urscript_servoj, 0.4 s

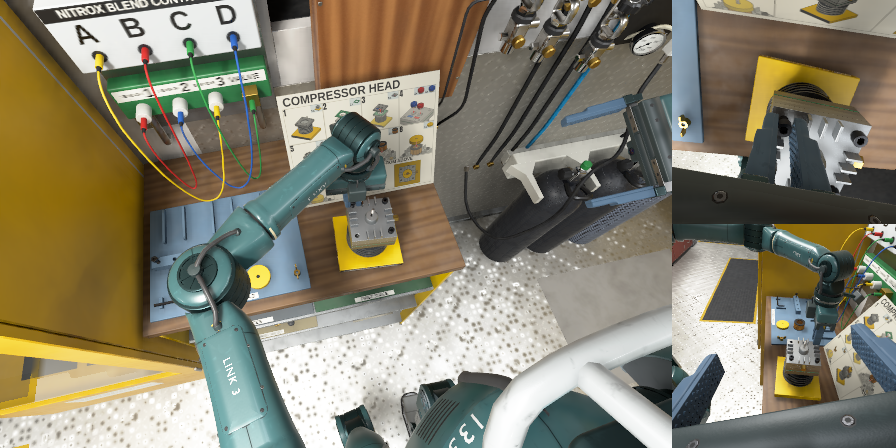R joints 28 64 4 110 -45 80 -63, 382 -243 395, 12 95 -29, 95 -2 31, 110. L joints 85 15 -85 74 -95 90 51, 529 41 154, 1 -2 -100, -14 -99 2, 12. Torso joints 483. Base. Camera 190 168 807, 41 -11 -91, -26 -97 0
servoj([0.4924, 1.1145, 0.0751, 1.9245, -0.7780, 1.4012, -1.0974]) # right
rq_move(0) # right
servoj([1.4865, 0.2694, -1.4922, 1.2982, -1.6620, 1.5758, 0.8886]) # left
rq_move(228) # left
set_torso([0.483])
set_base([0.000, 0.000, 0.0000])

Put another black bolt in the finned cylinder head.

servoj([1.4783, 0.2693, -1.4964, 1.2966, -1.6674, 1.5673, 0.8877]) # left
rq_move(237) # left
set_base([0.000, 0.000, 0.0005])
